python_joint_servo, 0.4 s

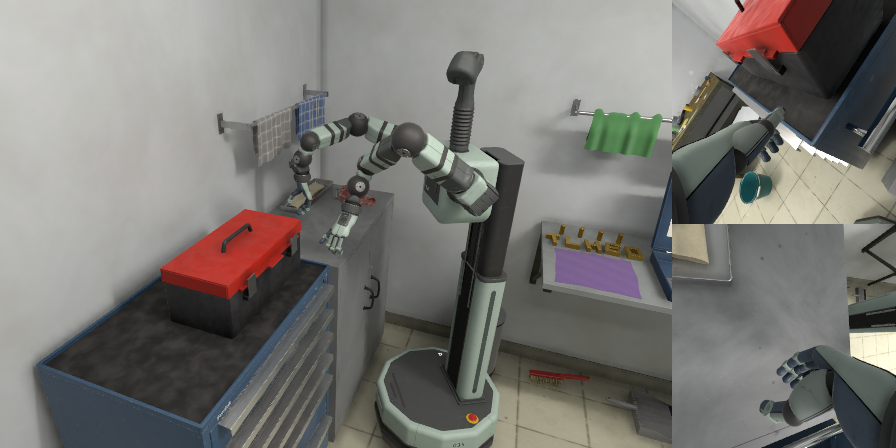R joints 111 29 59 71 71 -26 127, 591 -242 1010, 63 12 -76, -77 -2 -64, 36, tips 12 15 104, 18 64 105, 3 64 105, -10 64 102. L joints 132 11 50 114 68 -8 53, 465 133 1033, -8 -16 -98, -63 -75 17, 0, tips 54 -81 67, 20 -68 88, 4 -71 93, -11 -66 88. Torso joints 796. Base. Camera 668 1391 1734, -13 -89 -44, -99 14 2
right.servo_j([1.936, 0.502, 1.028, 1.235, 1.232, -0.452, 2.218])
right.gripper.move(0.036)
right.move_thumb(0.012, 0.015, 0.104)
right.move_index(0.018, 0.064, 0.105)
right.move_middle(0.003, 0.064, 0.105)
right.move_ring(-0.010, 0.064, 0.102)
left.servo_j([2.299, 0.187, 0.865, 1.993, 1.191, -0.145, 0.928])
left.gripper.move(0.000)
left.move_thumb(0.054, -0.081, 0.067)
left.move_index(0.020, -0.068, 0.088)
left.move_middle(0.004, -0.071, 0.093)
left.move_ring(-0.011, -0.066, 0.088)
torso.move(0.796)
base.move(0.000, 0.000, 0.000)

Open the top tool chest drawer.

right.move_thumb(0.013, 0.015, 0.104)
right.move_middle(0.003, 0.063, 0.106)
left.servo_j([2.299, 0.250, 0.835, 1.973, 1.199, -0.250, 1.108])
left.move_index(0.020, -0.068, 0.089)
